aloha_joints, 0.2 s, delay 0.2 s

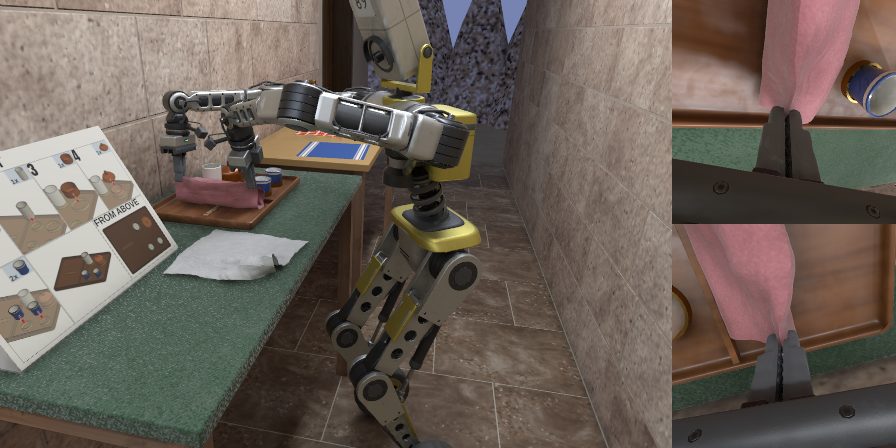R joints 93 38 -91 58 -84 87 -131, 586 -289 85, 6 10 -99, 49 87 11, 2. L joints 105 -10 -108 67 128 -65 38, 399 -175 88, -16 -29 -94, -46 -82 33, 2. Torso joints 366. Base. Camera 544 1079 480, -27 -88 -38, -96 29 1
[1.833, -0.183, -1.881, 1.166, 2.229, -1.136, 0.665, 0.02, 1.625, 0.661, -1.592, 1.009, -1.468, 1.516, -2.284, 0.02, 0.366, 0.000, 0.000, 0.000]

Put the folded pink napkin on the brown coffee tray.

[1.846, -0.229, -2.009, 1.165, 2.128, -1.160, 0.707, 0.01, 1.527, 0.608, -1.552, 0.957, -1.443, 1.367, -2.301, 0.04, 0.366, 0.000, 0.000, 0.000]
